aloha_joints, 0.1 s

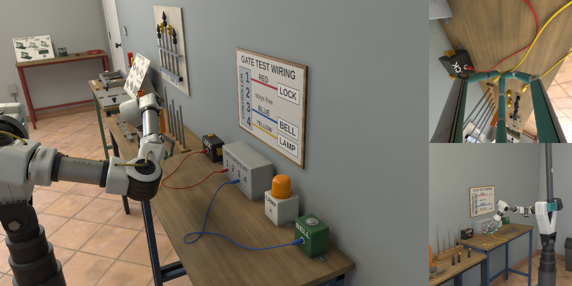R joints 75 12 -68 101 -128 84 103, 542 203 84, 40 38 -84, -87 44 -22, 5, tips 0 -11 199, 4 6 197, -4 7 198. Torso joints 290. Base. Camera 389 -1188 720, 23 89 -39, 96 -27 -7
[1.304, 0.204, -1.188, 1.766, -2.229, 1.462, 1.801, 0.03, 0.000, -0.011, 0.199, 0.004, 0.006, 0.197, -0.004, 0.007, 0.198, 0.290, 0.000, 0.000, 0.000]

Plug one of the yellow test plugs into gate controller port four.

[1.256, 0.363, -1.159, 1.937, -2.355, 1.452, 1.961, 0.28, 0.000, 0.023, 0.183, -0.030, -0.018, 0.175, 0.031, -0.019, 0.174, 0.290, 0.000, 0.000, 0.000]
